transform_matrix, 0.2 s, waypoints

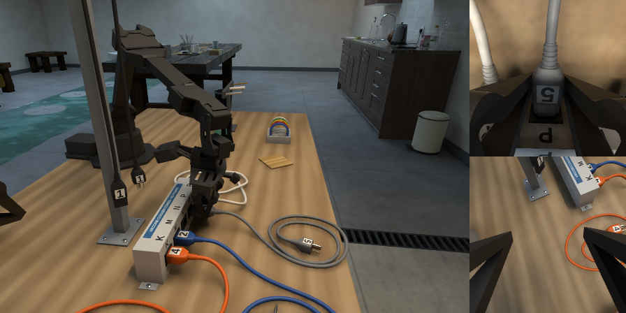R 277 -118 974, 5 63 -77, 97 -23 -12, 66. L 432 171 798, -14 -3 -99, 8 -100 2, 25. Camera 607 -347 1164, -19 89 -41, 98 21 0
right matrix: 0.255 0.966 0.051 0.277 0.740 -0.229 0.633 -0.118 0.623 -0.124 -0.773 0.974; gripper: 0.066
left matrix: 0.987 0.077 -0.140 0.432 0.074 -0.997 -0.027 0.171 -0.142 0.016 -0.990 0.798; gripper: 0.025

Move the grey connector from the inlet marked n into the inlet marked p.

right matrix: 0.253 0.966 0.054 0.277 0.740 -0.230 0.633 -0.118 0.624 -0.120 -0.772 0.974
left matrix: 0.988 0.068 -0.139 0.428 0.065 -0.998 -0.024 0.170 -0.140 0.015 -0.990 0.798; gripper: 0.020
